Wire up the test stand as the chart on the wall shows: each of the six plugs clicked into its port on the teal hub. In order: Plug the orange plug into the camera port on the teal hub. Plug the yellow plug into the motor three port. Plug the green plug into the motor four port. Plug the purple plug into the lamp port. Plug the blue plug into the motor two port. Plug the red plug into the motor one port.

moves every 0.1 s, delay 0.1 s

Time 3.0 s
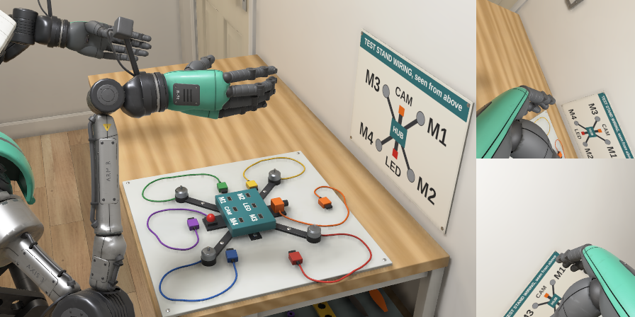C531 R499595477555507583583499444096t515488623i521606624m504606625r487607622l472604602e446668412 L444613560593507464469464412096t515512623i521394624m504394625r487393622l472396602e354635620

hold
R499495499e503502509 L499495499
R497487499e507502524 L498487499e504501496
R497480499500500499500e507498535 L498481499500500499500e505500494
R499481501e505498538 L499483500e501496494
R501489502e503501539 L500489500500500500500e500497495
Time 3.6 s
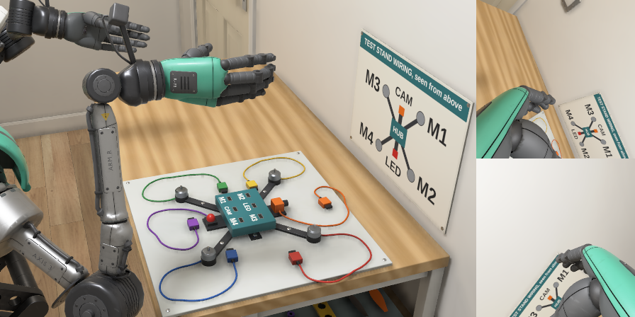C531 R499588477555506583583498445096t515488623i521606624m504606625r487607622l472604602e449667425 L443606559593507464469464412096t515512623i521394624m504394625r487393622l472396602e356633618

R502498503500500501500e503506535 L502498501e502504497
Re503505520 Le503505499
hold
L500498500500500500500
L499498499
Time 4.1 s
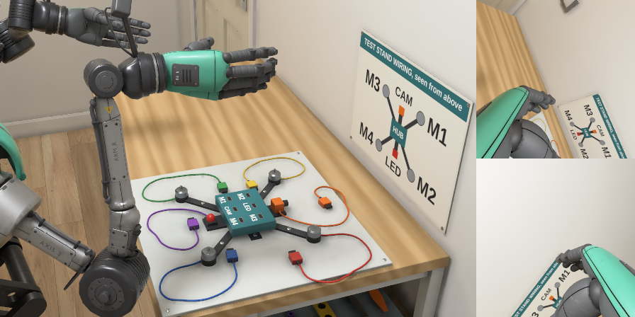C531 R500587477555507583583499445096t515488623i521606624m504606625r487607622l472604602e450669435 L444605560593507464469464412096t515512623i521394624m504394625r487393622l472396602e356634618

B500499499
B504491491
B511478479
B517464466
B520454457
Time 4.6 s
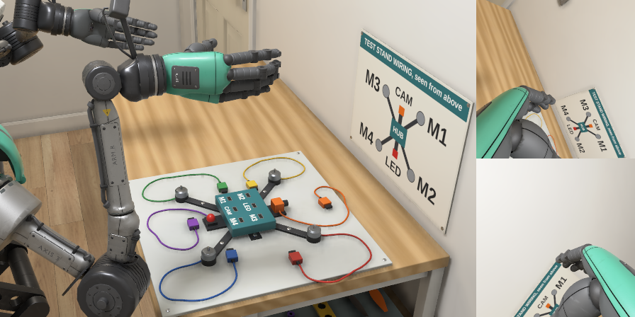C531 R505586464560506579580498440096t515488623i521606624m504606625r487607622l472604602e454669423 L454605550591507459464463414096t515512623i521394624m504394625r487393622l472396602e371634612

B522450453
B521452455
B518460462
B513472473
B506486486
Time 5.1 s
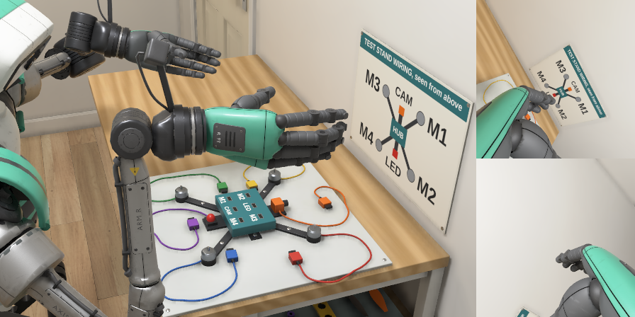C531 R521588422571506570570499428096t515488623i521606624m504606625r487607622l472604602e462669392 L484605514584508446452464420096t515512623i521394624m504394625r487393622l472396602e409634591

hold
hold
R497498503
hold
hold
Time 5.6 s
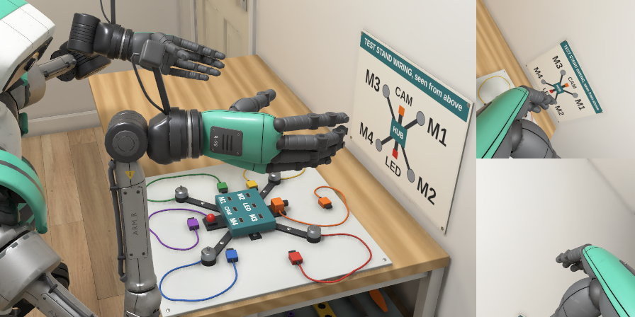C531 R520587422572506569569499428096t515488623i521606624m504606625r487607622l472604602e462669391 L483605515583507445451464421096t515512623i521394624m504394625r487393622l472396602e410634590

hold
hold
hold
hold
hold
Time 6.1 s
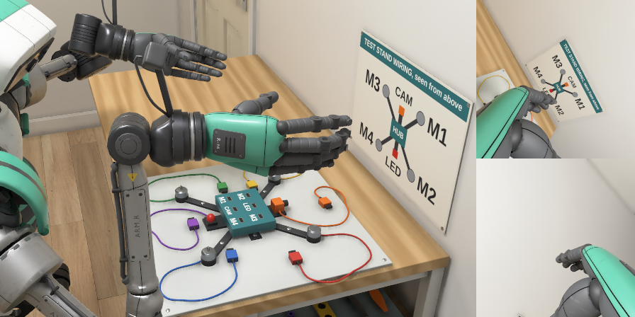C531 R520587422572506569569499428096t515488623i521606624m504606625r487607622l472604602e462669391 L484605514583507445451464421096t515512623i521394624m504394625r487393622l472396602e411634590

hold
Ri501500500r500487501l500497502
Ri502500500m501500500r500460494l502476507
Ri502500500m502500500r502439468l506444494
Rm502500500r503449451l507439465
